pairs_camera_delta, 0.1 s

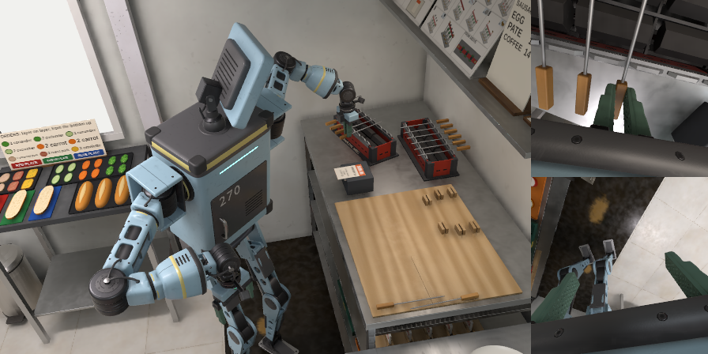R -87 390 1494, 12 78 61, -67 52 -54, 110. L 369 -197 2222, 12 78 61, 39 53 -75, 12. Base. Camera 1337, -12 -79 -61

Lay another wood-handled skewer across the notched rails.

R: position x=+0 y=+0 z=+0 | L: position x=+0 y=+0 z=+0 grip=-12 | base forward=+0 left=+0 turn_left=+0.0
